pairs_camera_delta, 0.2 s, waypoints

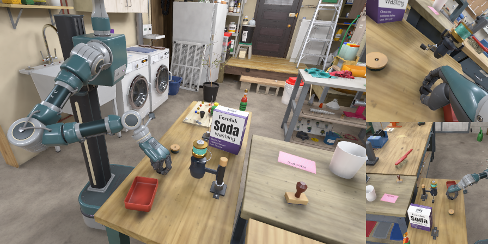R -90 181 785, -4 87 49, 90 24 -36, 23, tips 14 28 124, 24 66 125, 6 66 125, -10 42 56, -22 42 51. Camera 558, 5 -87 -49

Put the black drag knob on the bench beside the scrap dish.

position x=-1 y=+2 z=+1 grip=-15 thumb thumb_x=+1 thumb_y=+4 thumb_z=-1 index index_x=+0 index_y=-2 index_z=+0 middle middle_x=+0 middle_y=-3 middle_z=-1 ring ring_x=+0 ring_y=+0 ring_z=+0 little little_x=+0 little_y=+0 little_z=+0
